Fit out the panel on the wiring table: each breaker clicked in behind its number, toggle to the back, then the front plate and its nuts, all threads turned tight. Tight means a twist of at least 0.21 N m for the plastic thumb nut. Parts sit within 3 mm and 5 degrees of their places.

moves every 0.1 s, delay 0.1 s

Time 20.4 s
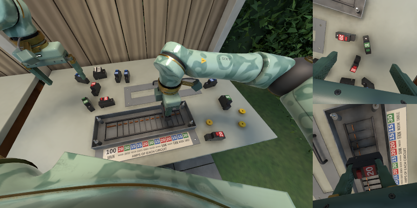C556 R509596308500600500521500402043e581545300 L412574329500600500404500472110e368530272 E509556

R500523500
R501525500
R501522500
R500517499
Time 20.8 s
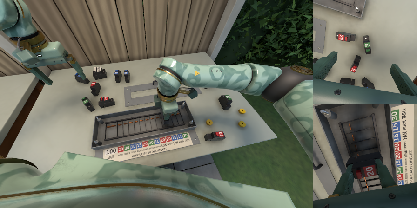C556 R509606308500600500521500402043e580551299 L412574329500600500404500472110e368530272 E509556

R500513499
R500511500
R500512500
R500512500
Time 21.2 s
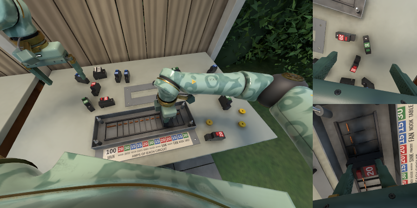C556 R509613308500600500521500402043e580555299 L412574329500600500404500472110e368530272 E509556

R500509500
R501511500
R501512500
R501511500
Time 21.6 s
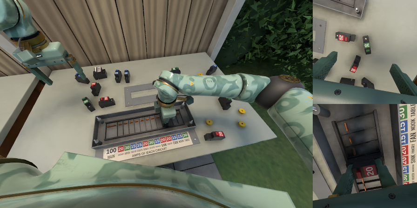C556 R508615308500600500521500402043e580556299 L412574329500600500404500472110e368530273 E509556

R501506500
R501500500
R501499500
hold
hold
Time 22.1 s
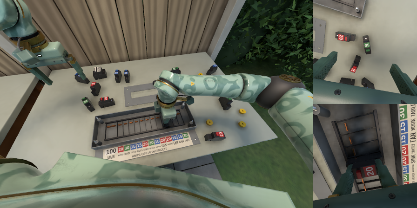C556 R509614308500600500521500402043e580556298 L412574329500600500404500472110e368530272 E509556

hold
R501499500500500500523
hold
hold
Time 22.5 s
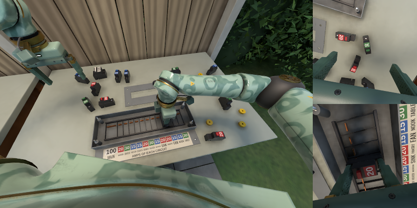C556 R509615308500600500521500402065e580556298 L412574329500600500404500472110e368530272 E509556

hold
R499497500
R499485500
R502471500
